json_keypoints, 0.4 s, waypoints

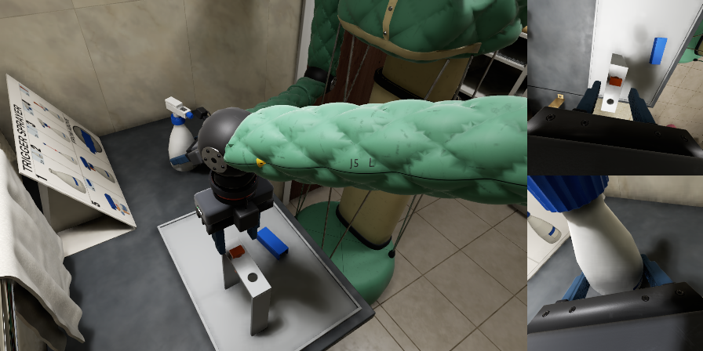R 604 -216 44, 49 -67 -56, -81 -59 0, 82. L 687 246 217, 0 0 -100, -100 4 0, 50. Camera 851 545 693, -42 -59 -69, -83 55 4
{"right": {"points": [545.3, -135.5, 111.4, 645.5, -185.4, 44.4, 563.1, -245.9, 44.1]}, "left": {"points": [687.7, 246.1, 336.9, 652.2, 247.8, 217.0, 722.3, 244.9, 216.8]}}

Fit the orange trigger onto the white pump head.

{"right": {"points": [545.8, -135.8, 110.7, 641.7, -188.6, 43.2, 567.1, -243.2, 43.3]}, "left": {"points": [686.9, 244.8, 304.2, 651.5, 246.6, 184.3, 721.6, 243.6, 184.1]}}
